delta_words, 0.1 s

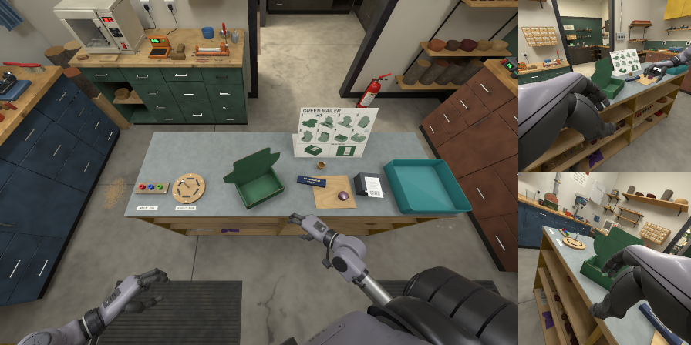R 156 760 129, -42 90 14, -57 -38 73, 64, tips 15 7 125, 24 86 125, 5 86 125, -11 40 66, -27 38 60. L -300 640 -73, 60 80 4, -22 21 -95, 32, tips 15 -23 124, 23 -70 125, 5 -70 125, -11 -40 66, -27 -37 59. Base. Camera 929, 0 89 46, 100 0 0

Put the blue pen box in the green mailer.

R down 20 close 1t500500500i500500500m500500500r500500500l500500499 L down 20 tipaway 0 open 1t500500500i500501500m500500500r500500500l500500499 B500500500
